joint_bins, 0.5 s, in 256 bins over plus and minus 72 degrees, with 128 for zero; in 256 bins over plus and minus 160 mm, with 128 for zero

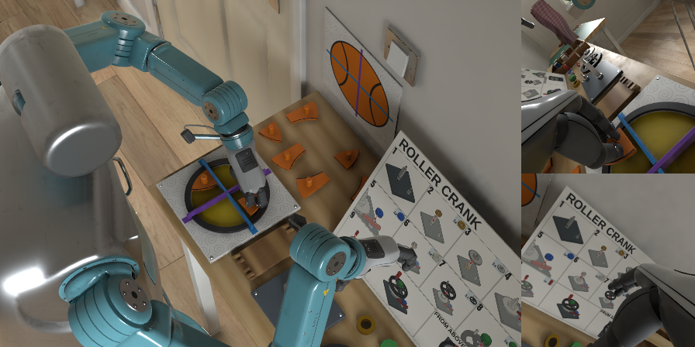R joints 41 28 -9 126 30 -115 26, 476 -263 234, 0 0 -100, 100 0 0, 96, tips 15 -12 123, 21 106 124, 4 106 125. L joints 48 38 -66 114 65 -61 -19, 371 58 45, 0 1 -100, -13 99 1, 5, tips 16 -36 124, 21 -55 126, 4 -56 125. Torso joints 331. Camera 130 -782 1576, 16 49 -86, 93 -37 -4

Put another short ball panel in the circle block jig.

128 128 128 128 128 128 128 255 128 128 128 128 128 128 128 128 128 125 130 128 126 136 134 116 0 128 128 128 128 128 128 128 128 128 128
